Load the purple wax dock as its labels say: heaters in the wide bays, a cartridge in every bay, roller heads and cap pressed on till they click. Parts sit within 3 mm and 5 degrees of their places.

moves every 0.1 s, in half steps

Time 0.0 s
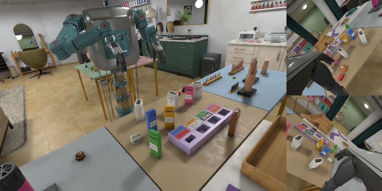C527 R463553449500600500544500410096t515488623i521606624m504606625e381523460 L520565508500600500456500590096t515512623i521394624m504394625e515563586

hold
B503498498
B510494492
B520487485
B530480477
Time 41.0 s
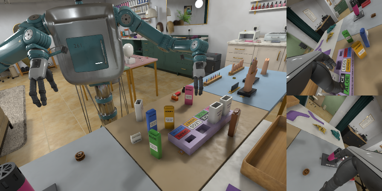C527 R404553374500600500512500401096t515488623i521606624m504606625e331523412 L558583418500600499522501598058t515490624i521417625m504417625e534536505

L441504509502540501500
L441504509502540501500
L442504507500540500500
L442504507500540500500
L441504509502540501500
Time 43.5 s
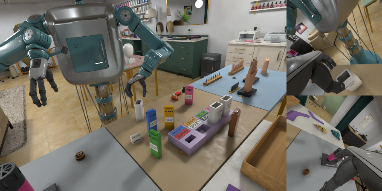C527 R404553374500600500512500401096t515488623i521606624m504606625e331523412 L482588429500600500598500480058t515490624i521417625m504417625e528544486

L500518500t500496500i500504500m500505500
L501540498t500493500m500501500
L500554500t500497500i500502500m500501500e481518508
L500556500t500497500i500502500m500501500
L500550500t500491499i499506500m500504500
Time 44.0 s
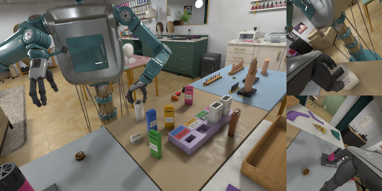C527 R404553374500600500512500401096t515488623i521606624m504606625e331523412 L482599429500600501598500480049t516484624i521421625m504419625e525547487

L500542500t500499500i500501500m500500501
L500524500t500502500m500501500
L500508500
hold
L500500500
hold
Lt500495500i500505500m500505500
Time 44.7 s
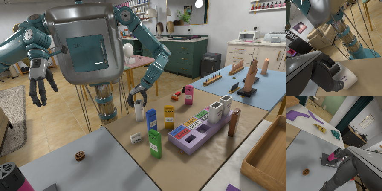C527 R404553374500600500512500401096t515488623i521606624m504606625e331523412 L483603428500600500598500480048t515484624i521422625m504421625e524548487

hold
Lm500505500
Lt500496500i500504500m500505500
Li500504500m500505500
Lt500497500i500504500m500505500
Li500501500m500501500
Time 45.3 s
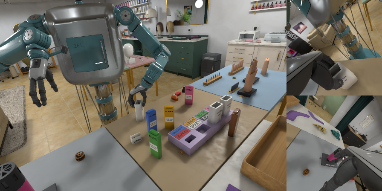C527 R404553374500600500512500401096t515488623i521606624m504606625e331523412 L482603428500600500598500480035t515479624i521429625m504429626e524548487

Lt500490498i500504499m500502499
Lt501483496i499508498m500504498
Lt501482496i499510498m500505498
L500488500t501482496i499512498m500507498
L500466500
L500440500500490500500i500512497
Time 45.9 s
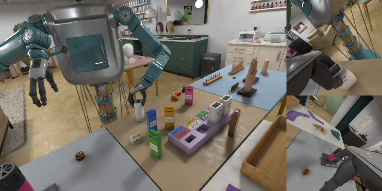C527 R404553374500600500512500401096t515488623i521606624m504606625e331523412 L483600429500600500598500480033t515477624i521429626m504429625e525547487

L500416500500476500500
L504408498500466500500
L509412495500462500500
L519422490500460500500e518482520
L527430483500460500500
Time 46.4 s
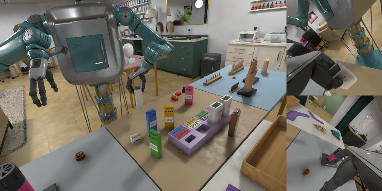C527 R404553374500600500512500401096t515488623i521606624m504606625e331523412 L485579427501600500600499509033t515477624i521430625m504429625e531542492

L535442479500462500500
L543452476500462500500
L548464472500462500500
L551474469499460502500
L554482469500460500500
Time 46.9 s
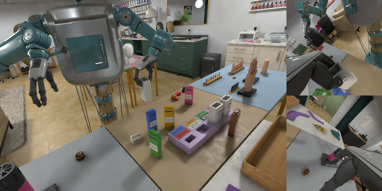C527 R404553374500600500512500401096t515488623i521606624m504606625e331523412 L496567421500600500590500543033t515477624i521430625m504429625e534538495

L554488469500462500500
L554492469500462500500
L551494469500460500500
L551496469500460500500
L550496471498462499500
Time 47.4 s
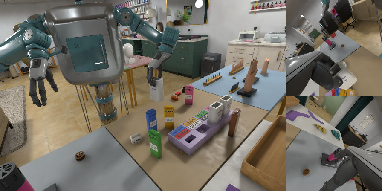C527 R404553374500600500512500401096t515488623i521606624m504606625e331523412 L509565413499600500569500572033t515477624i521430625m504429625e534537496

L551496472498462499500
L551494472501460498500
L551496469501460498500e496506489
L551496469498462499500
L551496469498462499500
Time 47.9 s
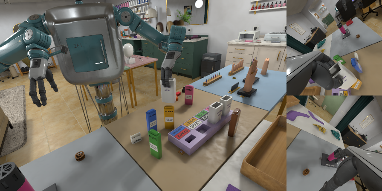C527 R404553374500600500512500401096t515488623i521606624m504606625e331523412 L523564405500600500540500591033t515477624i521430625m504429625e534538494

L551494469500460500500
L551496469500460500500
L552496471498462499500
L552496471498462499500
L554496469500462500500
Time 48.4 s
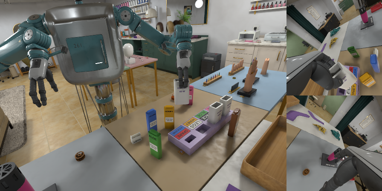C527 R404553374500600500512500401096t515488623i521606624m504606625e331523412 L536563397500600500506500600033t515477624i521430625m504429625e534538489

L555502467500460500500
L556508466500460497500
L555516467500462497500
L555526467500462500500
L550542471500460500500
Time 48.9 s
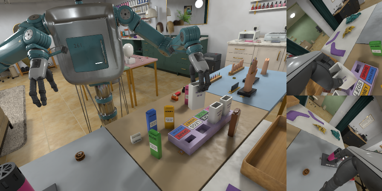C527 R404553374500600500512500401096t515488623i521606624m504606625e331523412 L551567389499600500471499596033t515477624i521430625m504429625e533538480

L543558476498460499500
L530572483498462499500
L519584490501464498500
L509580495501472498500
L501566498498484499500
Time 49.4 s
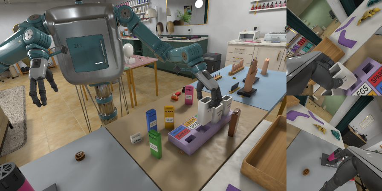C527 R404553374500600500512500401096t515488623i521606624m504606625e331523412 L559585384499600501442499582033t515477624i521430625m504429625e525544474

L499542502
L499518502
hold
hold
hold
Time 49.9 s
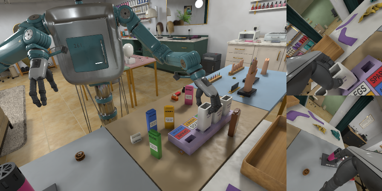C527 R404553374500600500512500401096t515488623i521606624m504606625e331523412 L558591384500600500440500580033t515477624i521430625m504429625e523546474

hold
L498500499500500503500
L498510499
L500520500
L499526502
